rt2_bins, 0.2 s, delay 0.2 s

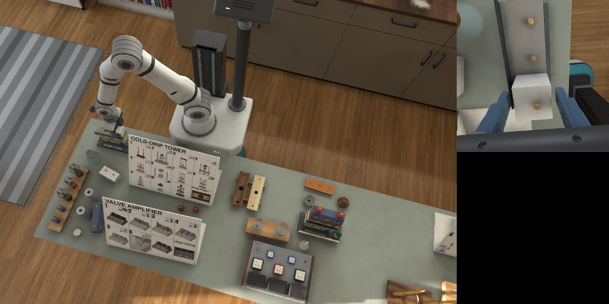R 168 -375 911, 0 0 -100, -100 0 0, 58. Base. Camera 824 285 2474, -39 -7 -92, -24 97 3

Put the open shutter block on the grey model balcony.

0 132 128 148 127 128 127 120 128 128 128
